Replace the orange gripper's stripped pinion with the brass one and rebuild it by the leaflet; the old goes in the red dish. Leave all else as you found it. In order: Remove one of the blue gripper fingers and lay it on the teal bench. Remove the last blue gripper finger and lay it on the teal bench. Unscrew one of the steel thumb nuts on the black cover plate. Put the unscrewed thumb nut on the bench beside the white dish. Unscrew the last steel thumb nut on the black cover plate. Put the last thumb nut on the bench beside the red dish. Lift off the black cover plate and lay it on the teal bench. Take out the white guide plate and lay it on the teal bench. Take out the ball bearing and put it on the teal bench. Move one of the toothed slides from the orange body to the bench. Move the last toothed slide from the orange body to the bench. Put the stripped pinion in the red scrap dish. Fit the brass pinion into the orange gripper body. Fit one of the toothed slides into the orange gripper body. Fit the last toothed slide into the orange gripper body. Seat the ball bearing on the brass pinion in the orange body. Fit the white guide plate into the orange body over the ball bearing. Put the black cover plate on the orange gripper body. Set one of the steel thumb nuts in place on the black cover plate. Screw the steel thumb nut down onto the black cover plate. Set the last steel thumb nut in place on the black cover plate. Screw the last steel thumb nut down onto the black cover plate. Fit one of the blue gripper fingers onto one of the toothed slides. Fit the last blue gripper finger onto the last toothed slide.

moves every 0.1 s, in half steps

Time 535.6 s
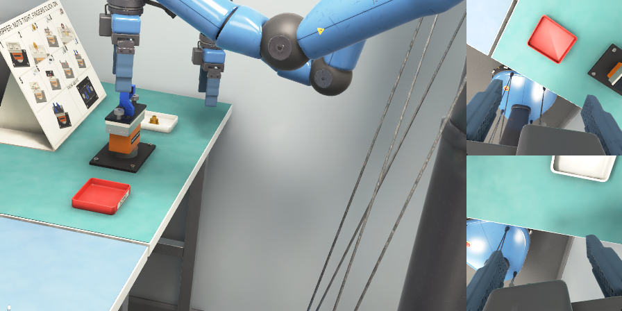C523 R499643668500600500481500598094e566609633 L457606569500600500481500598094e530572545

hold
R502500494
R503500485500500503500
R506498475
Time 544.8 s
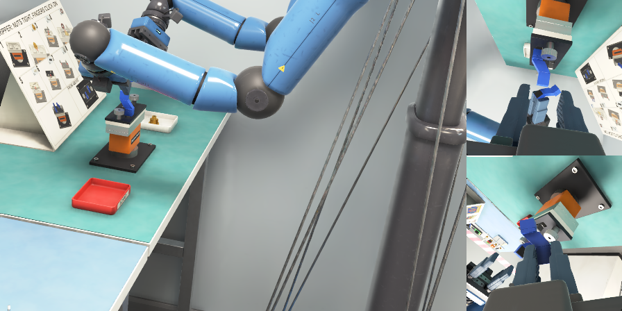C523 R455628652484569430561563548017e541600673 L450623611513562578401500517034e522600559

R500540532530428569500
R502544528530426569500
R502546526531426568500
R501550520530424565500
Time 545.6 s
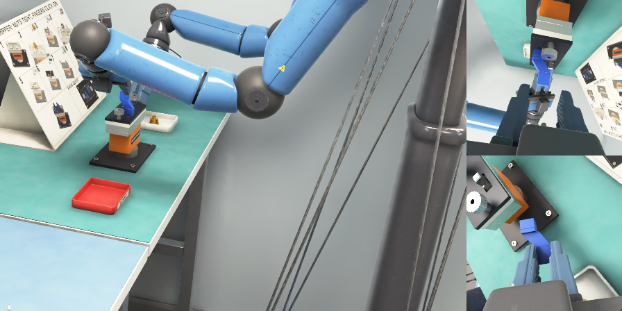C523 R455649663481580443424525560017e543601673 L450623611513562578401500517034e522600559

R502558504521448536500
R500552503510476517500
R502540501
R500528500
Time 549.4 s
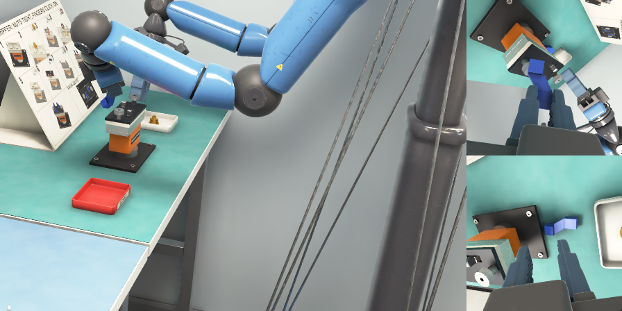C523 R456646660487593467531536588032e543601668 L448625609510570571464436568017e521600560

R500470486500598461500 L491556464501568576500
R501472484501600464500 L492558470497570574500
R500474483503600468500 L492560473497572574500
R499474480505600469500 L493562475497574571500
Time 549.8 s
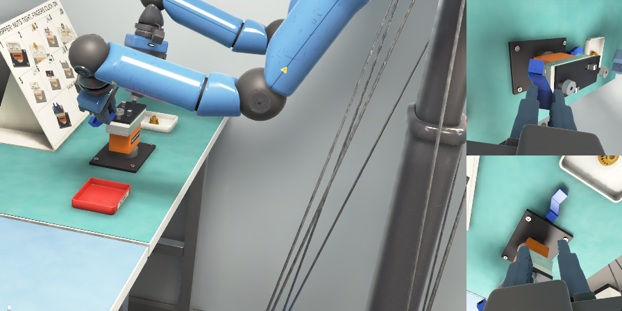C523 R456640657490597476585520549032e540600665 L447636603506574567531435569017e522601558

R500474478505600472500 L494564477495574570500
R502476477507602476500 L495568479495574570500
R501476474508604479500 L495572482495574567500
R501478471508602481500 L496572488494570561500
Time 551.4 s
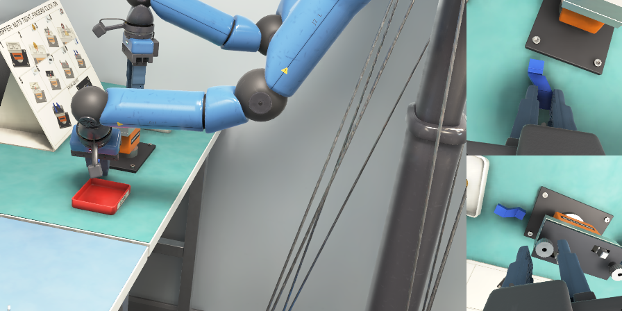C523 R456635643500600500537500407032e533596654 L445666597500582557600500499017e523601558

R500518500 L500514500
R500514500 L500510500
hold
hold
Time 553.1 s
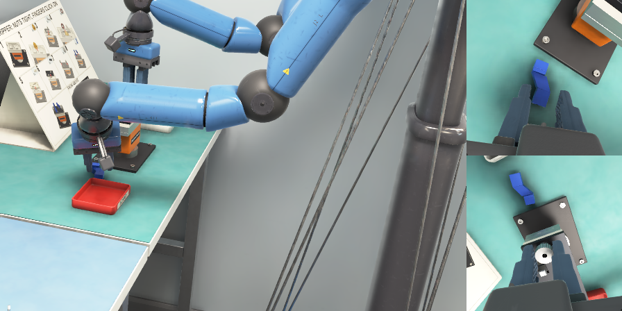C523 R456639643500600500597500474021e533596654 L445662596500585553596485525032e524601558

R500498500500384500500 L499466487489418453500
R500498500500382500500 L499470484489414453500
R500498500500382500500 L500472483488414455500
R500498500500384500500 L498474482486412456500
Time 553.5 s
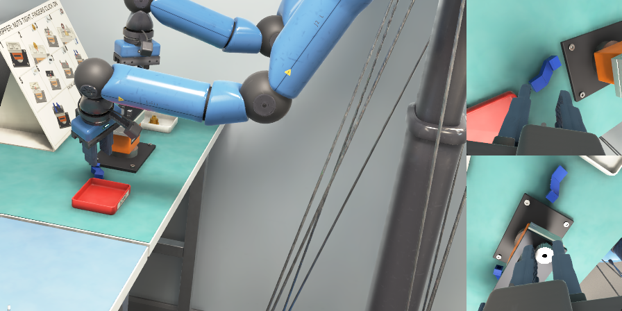C523 R456639643500600500580500559021e534596654 L445655592499589545552462577032e525602559

R500498500500384500500 L498476482488410458500
R500498500500382500500 L498476482489410460500
R500498500500382500500 L498478482488410465500
R500498500500384500500 L498478482487408466500
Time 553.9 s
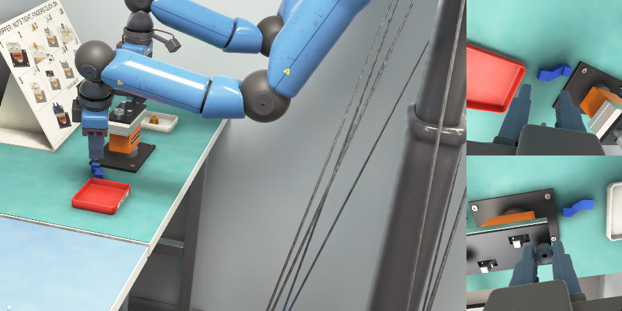C523 R456639643500600500504500600021e534596654 L444650588498593535479465591032e525601559

R500498500500384500500 L499478480488408468500
R500498500500382500500 L498478479489408470500
R500498500500382500500 L498480479489406473500
R500498500500384500500 L497478481487404476500
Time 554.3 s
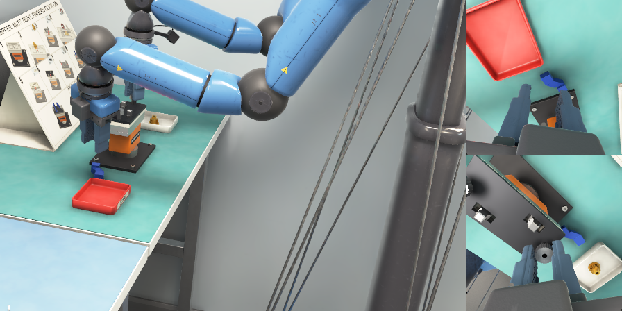C523 R456639643500600500424500565021e534596654 L444645583498597526418484555032e524601560

R500498500500384500500 L498478479489404478500
R500498500500382500500 L499478477489404480500
R500498500500382500500 L498480474490404483500
R500498500500384500500 L497480476489404485500
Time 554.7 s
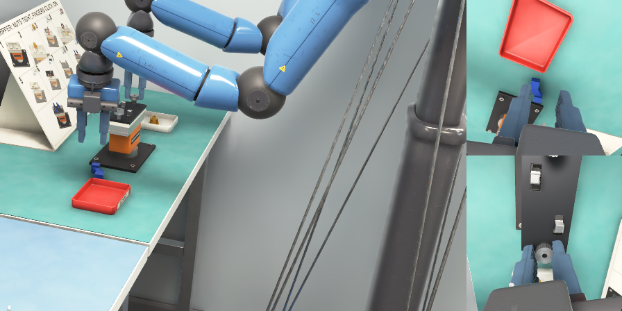C523 R456639643500600500400500493021e534596654 L443641579498598517400499494032e522600560

R500498500500384500500 L498478474489402488500
R500498500500382500500 L498476474489402492500
R500498500500382500500 L498474472490406493500
R500498500500384500500 L496474471491414496500
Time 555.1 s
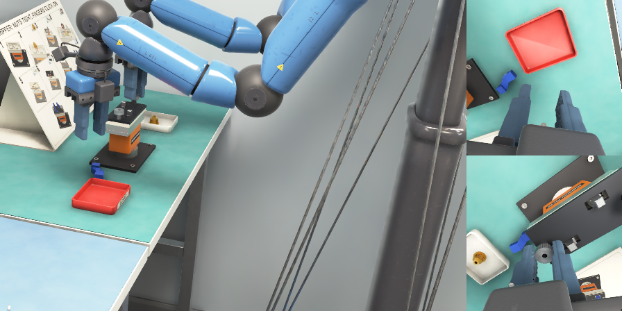C523 R456638643500600499453500412021e534596654 L443636573497600506437503422032e521600560

R500498500500410500500 L498480474492430497500
R500498500500458500500 L498486482494452498500
R500498500500490500500 L500490490496474499500
L500496497498490499500
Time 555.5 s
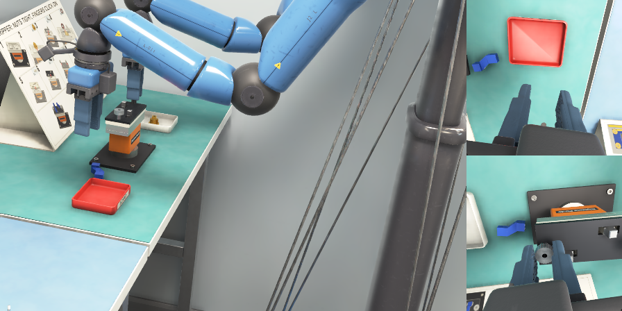C523 R456638643500600500492500400021e533596654 L442632568497600500472499404032e520599560

L500500500500498500500
hold
hold
R500498500500500500510
R500498500502500501507
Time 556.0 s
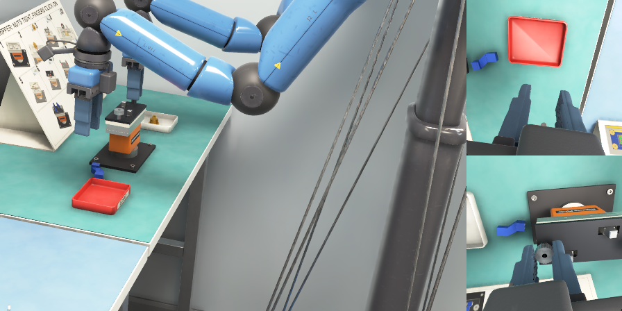C523 R456638643500600499492500400021e533596654 L442632568497600500473499404032e519599560

hold
R500498500500500500500
R502500501500526500500
R502500501500574500500
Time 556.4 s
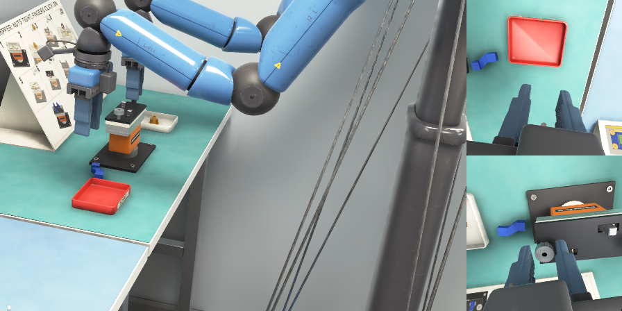C523 R456638643500600500484500401028e534596654 L442632568497600500473499404032e519599560

R501500498500606500500
R501500498500616500500
R500500500500618500500
R500500500500618500500
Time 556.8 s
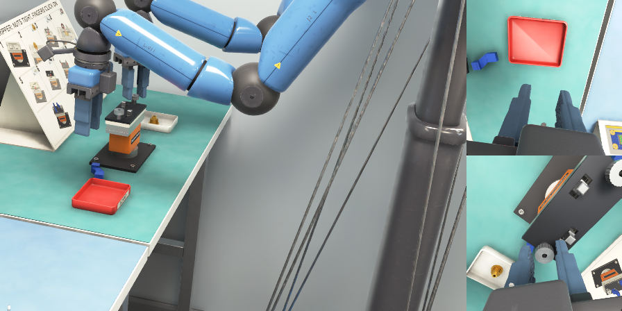C523 R456638643500600500415500447028e534596654 L442632568497600500473499404032e519599560

R500498500500616500500
R500498500500616500500
R500500500500618500500
R500500500500618500500
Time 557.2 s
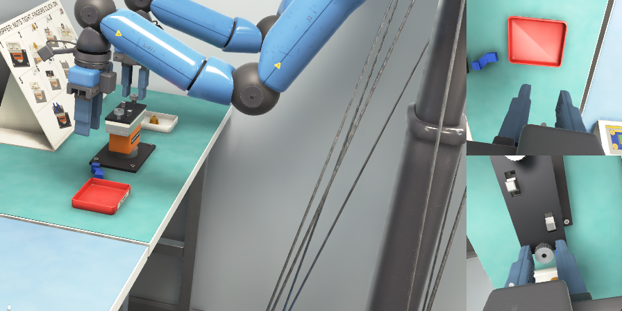C523 R456638643500600500406500533028e533596654 L442632568497600500473499404032e519599560

R502500501500616500500
R502500501500616500500
R500500500500618500500
R500498500500618500500
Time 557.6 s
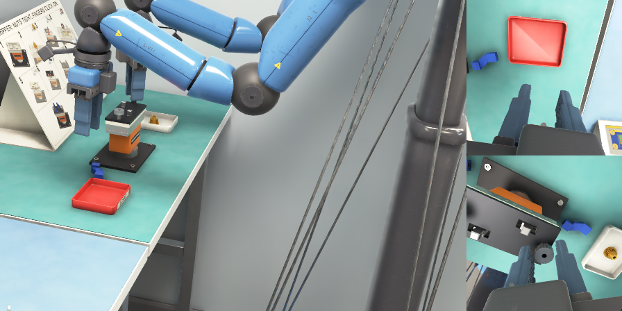C523 R456638643500600500467500594028e534596654 L442632568497600500473499404032e519599560

R501498498500616500500
R501500498500616500500
R500500500500616500500
R500498500500616500500
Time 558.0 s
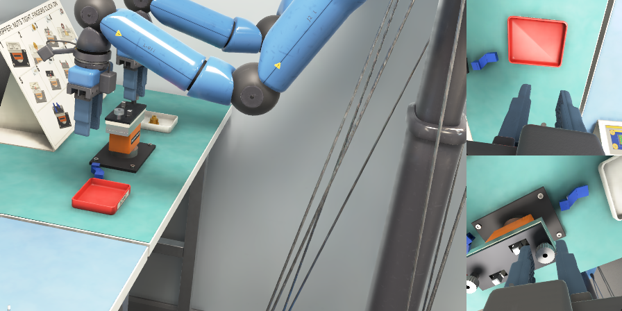C523 R456638642500600500553500585028e533596654 L442632568497600500473499404032e519599560

R500498500500618500500
R502500501500618500500
R502500501500616500500
R500500500500616500500
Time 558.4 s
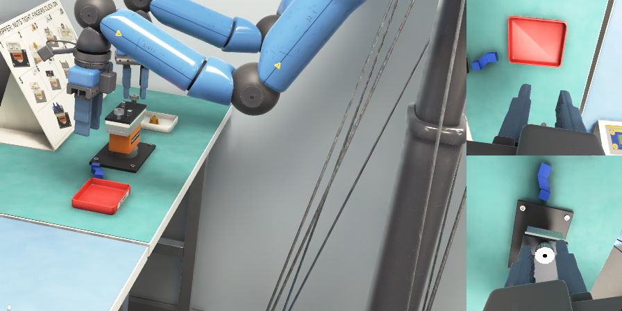C523 R456638643501600500599499512028e533596654 L442632568497600500473499404032e519599560

R500500500502618501500
R500500500502618501500
R501498498500590500500
R501498498500542500500
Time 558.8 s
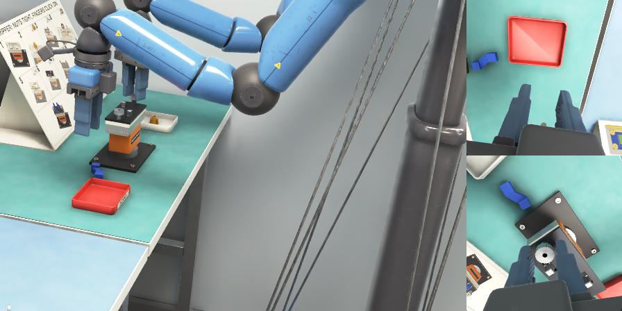C523 R456638642501600500576500436028e533596654 L442632568497600500473499404032e519599560

hold
hold
R502500501499500502472
hold
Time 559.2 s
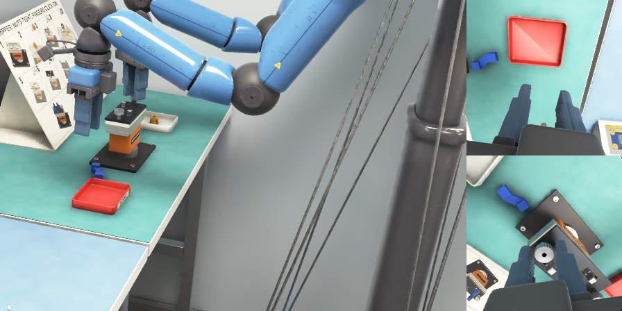C523 R456638642500600500574500432028e534596654 L442632568497600500473499404032e519599560

R500500500500500500500
hold
hold
hold
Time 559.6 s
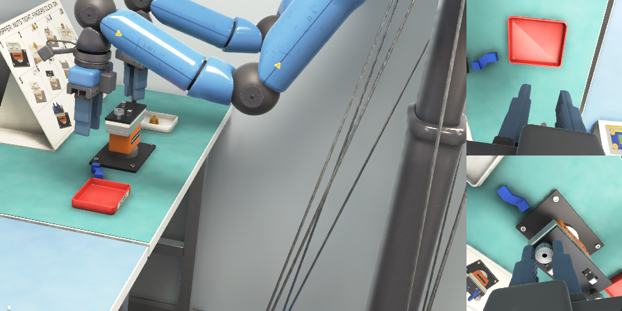C523 R456638643500600500573500432021e534596654 L442632568497600500473499404032e519599560

R500498500500492500500
R500498500500450500500
R500498500500406500500
R500498500500388500500
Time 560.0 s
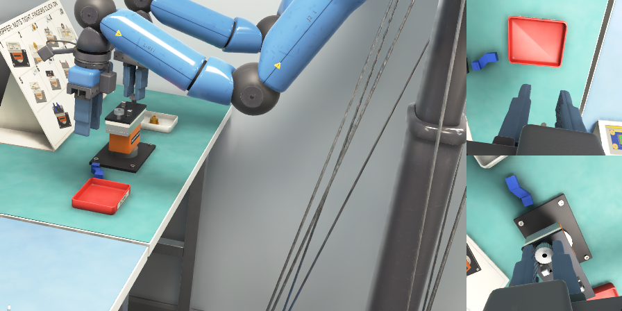C523 R456638643500600500593500464020e534596654 L442632568497600500473499404032e519599560

R500498500500384500500
R500498500500382500500
R500498500500382500500
R500498500500384500500
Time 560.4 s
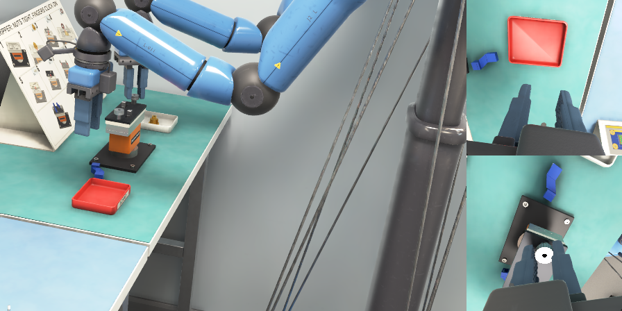C523 R456638643500600500592500540020e534596654 L442632568497600500473499404032e519599560

R500498500500384500500
R500498500500382500500
R500498500500382500500
R500498500500384500500
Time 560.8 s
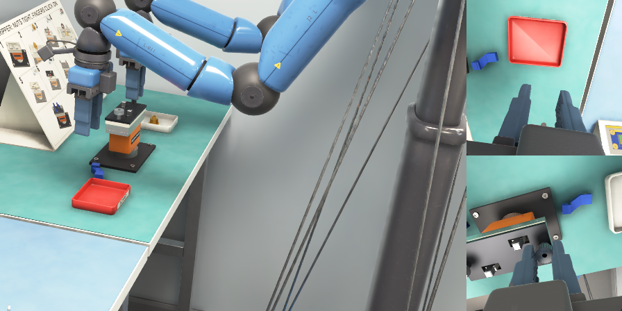C523 R456638643500600500515500599020e534596654 L442632568497600500473499404032e519599560

R500498500500384500500
R500498500500382500500
R500498500500382500500
R500498500500382500500
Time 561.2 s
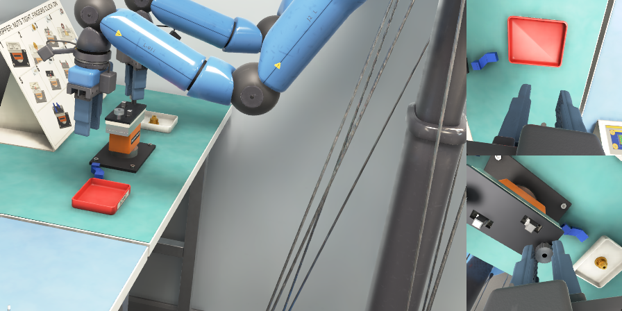C523 R456638643500600500432500573020e534596654 L442632568497600500473499404032e519599560

R500498500500384500500
R500498500500384500500
R500498500500382500500
R500498500500382500500
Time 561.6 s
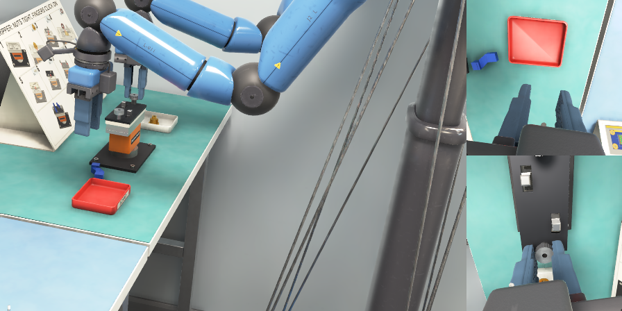C523 R456638643500600500400500493020e534596654 L442632568497600500473499404032e519599560

R500498500500384500500
R500498500500384500500
R500498500500382500500
R500498500500382500500
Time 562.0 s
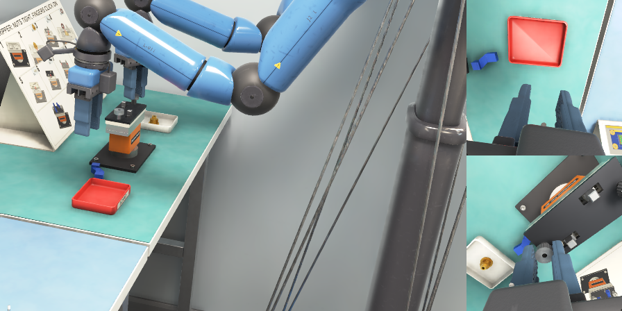C523 R456638643500600500443500418020e533596654 L442632568497600500473499404032e519599560

R500498500500392500500
R500498500500432500500
hold
hold
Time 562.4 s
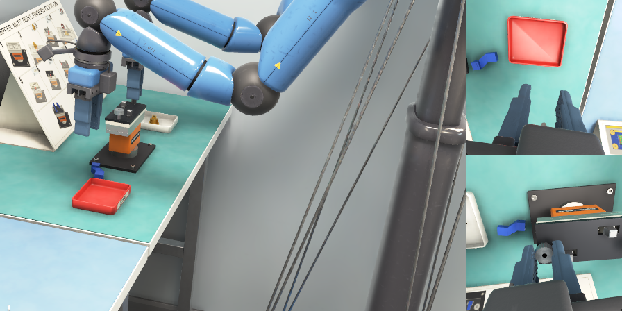C523 R456638643500600500492500400020e533596654 L442632568497600500473499404032e519599560

R500498500500500500500
R500498500500500500510
R500498500500500500507
hold
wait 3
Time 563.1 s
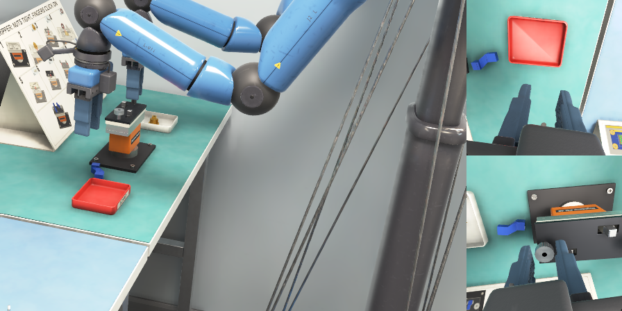C523 R456638643500600500492500400027e533596654 L442632568497600500473499404032e519599560

R503500500500508500500
R503500500500550500500
R500500500500594500500
R500500500500612500500
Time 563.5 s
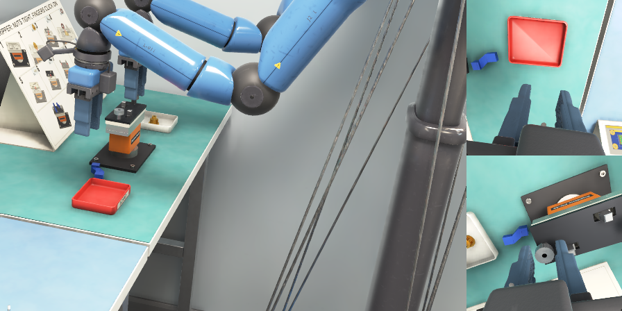C523 R456638643500600500456500410027e533596654 L442632568497600500473499404032e519599560

R500500500500616500500
R500500500500618500500
R500500500500618500500
R500498500500616500500
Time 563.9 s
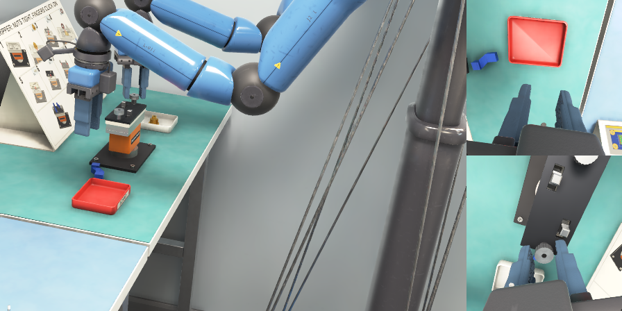C523 R456638643500600500402500478027e534596654 L442632568497600500473499404032e519599560

R502498501500616500500
R502500501500616500500
R500500500500618500500
R500500500500618500500
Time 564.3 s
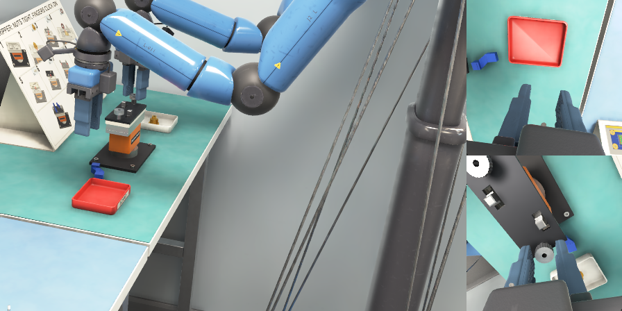C523 R456638643500600500422500562027e534596654 L442632568497600500473499404032e519599560

R500498500500616500500
R501500498500616500500
R501500498500618500500
R500500500500618500500
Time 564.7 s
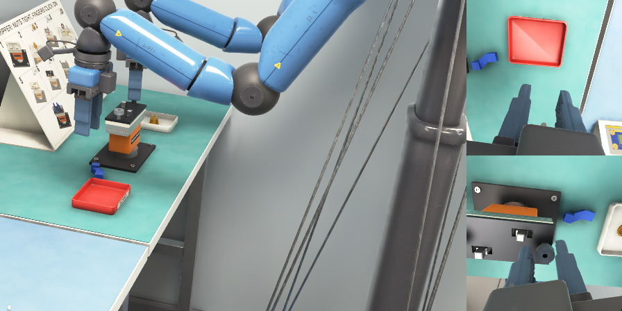C523 R456638642500600500500500600027e534596654 L442632568497600500473499404032e519599560

R500498500500616500500
R500498500500616500500
R502500501500616500500
R502500501500616500500
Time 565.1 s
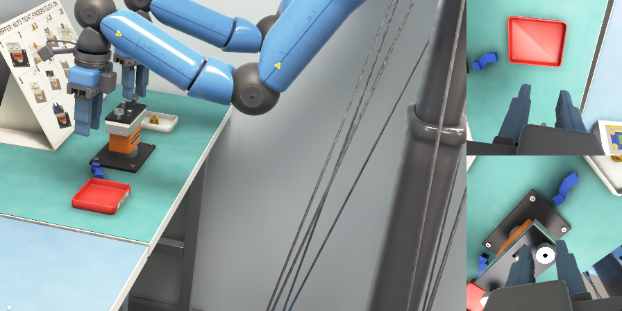C523 R456638643500600501578499563027e533596654 L442632568497600500473499404032e519599560

R500500500500618500500
R500498500499618502500
R500498500499608502500
R500500500500566500500
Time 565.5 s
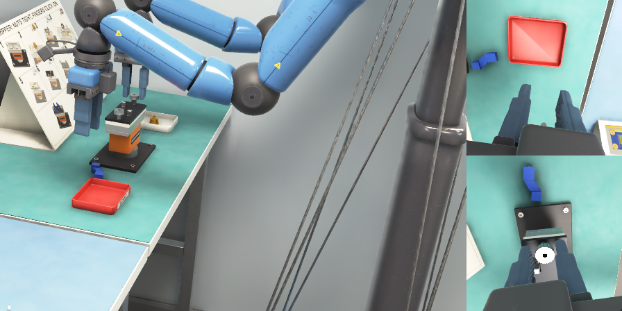C523 R456638643500600500600500490027e533596654 L442632568497600500473499404032e519599560

R500500500500524500500
hold
hold
R500498500500498500473
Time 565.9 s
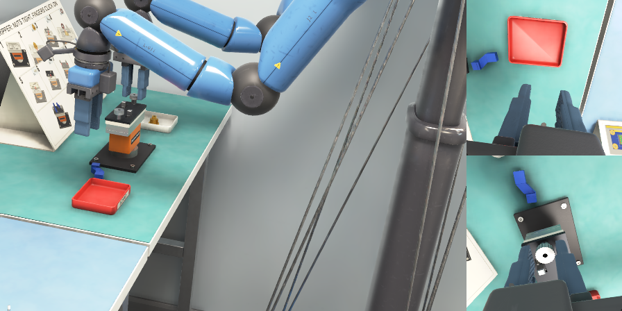C523 R456638643500600500596500470027e533596654 L442632568497600500473499404032e519599560

hold
hold
R503500500
R500500500
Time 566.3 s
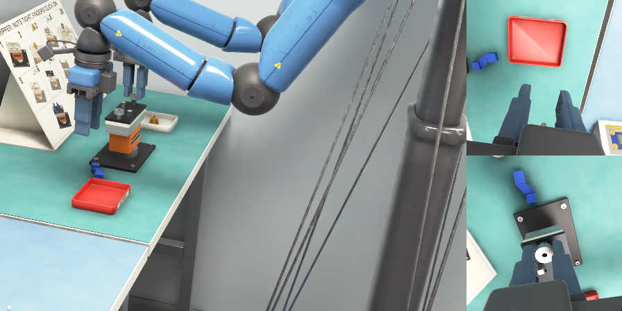C523 R456638643500600500596500471020e533596654 L442632568497600500473499404032e519599560

hold
R500500500500492500500
R500500500500452500500
R500500500500406500500
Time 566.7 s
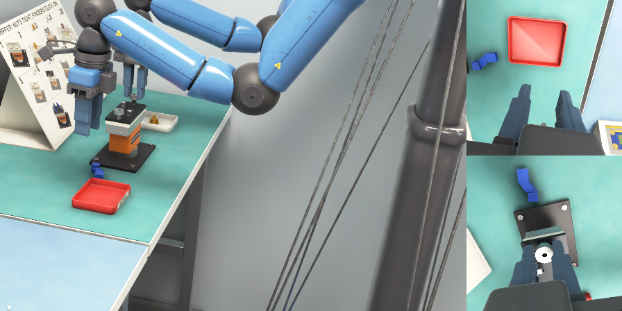C523 R456638643500600500599500487020e533596654 L442632568497600500473499404032e519599560

R500500500500386500500
R500500500500384500500
R500500500500384500500
R500500500500384500500
